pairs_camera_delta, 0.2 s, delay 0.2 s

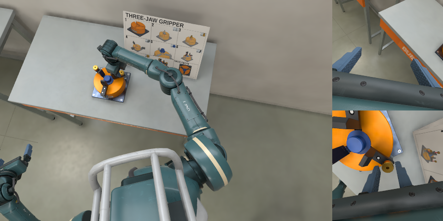R -232 -200 1047, 1 26 97, 41 -88 23, 34. L -611 179 826, -36 -45 82, 87 -48 12, 110. Base. Camera 1079, -1 -26 -97

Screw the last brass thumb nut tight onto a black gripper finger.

R: position x=+2 y=-2 z=-6 rotation rx=+0.0 ry=-0.8 rz=-3.0 | L: position x=+0 y=+0 z=+0 | base forward=+0 left=+0 turn_left=+0.0
